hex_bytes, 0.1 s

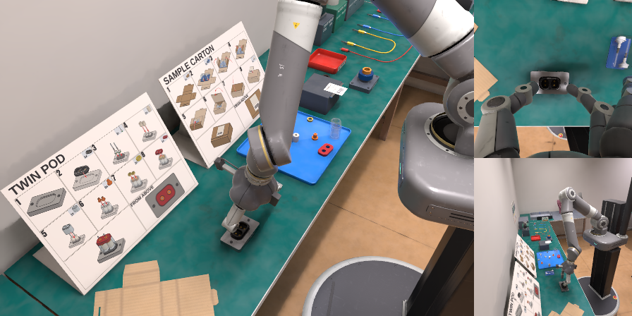R 4 803 655, -20 96 17, 55 -4 83, 53, tips 0 -40 176, 30 124 157, 0 37 178, -30 124 157. Camera 880, -1 68 73, 100 1 0

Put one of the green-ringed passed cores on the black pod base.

8328867DF7C07F9861C258007DB801800800800800816800800800800
